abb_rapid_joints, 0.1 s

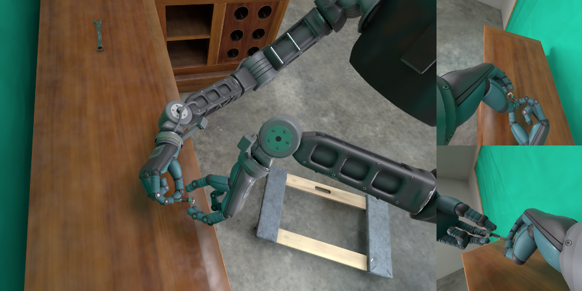R joints 38 13 -14 67 -85 39 153, 736 -96 1056, 26 87 -42, 82 3 58, 0, tips 18 35 106, 20 50 107, 6 45 63, -10 43 56. L joints 94 9 -97 75 -125 70 -10, 698 -71 1090, 57 -60 -56, -35 -80 49, 30, tips 15 -24 125, 24 -69 125, 6 -70 126, -10 -40 66. Torso joints 378. Base. Camera 827 66 1629, -40 -33 -85, -78 62 13
T_ROB_R: MoveAbsJ [38.0,13.0,-14.2,67.3,-84.9,39.1,153.4], vmax, fine, tool0;
T_ROB_R: g_MoveTo 0.0;
T_ROB_R: Set_thumb [18.1,34.9,105.9];
T_ROB_R: Set_index [19.6,50.1,106.8];
T_ROB_R: Set_middle [6.5,44.6,62.6];
T_ROB_R: Set_ring [-10.0,43.1,56.1];
T_ROB_L: MoveAbsJ [94.2,8.7,-97.5,74.7,-124.5,69.7,-10.0], vmax, fine, tool0;
T_ROB_L: g_MoveTo 30.2;
T_ROB_L: Set_thumb [15.3,-24.0,124.6];
T_ROB_L: Set_index [23.8,-68.7,125.1];
T_ROB_L: Set_middle [6.3,-69.7,125.6];
T_ROB_L: Set_ring [-9.9,-40.3,65.8];
Set_torso [377.6];
Set_base [0.0,0.0,0.0];

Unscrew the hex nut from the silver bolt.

T_ROB_R: Set_thumb [21.4,54.0,95.9];
T_ROB_R: Set_index [24.6,30.1,87.6];
T_ROB_R: Set_middle [6.4,44.1,62.8];
T_ROB_L: MoveAbsJ [94.1,8.5,-97.2,74.2,-123.9,69.9,-10.0], vmax, fine, tool0;
T_ROB_L: g_MoveTo 20.3;
T_ROB_L: Set_thumb [15.3,-30.0,124.6];
T_ROB_L: Set_index [23.8,-64.7,125.1];
T_ROB_L: Set_middle [6.3,-63.6,125.6];
T_ROB_L: Set_ring [-9.9,-40.2,65.6];
Set_base [-0.1,0.0,0.0];
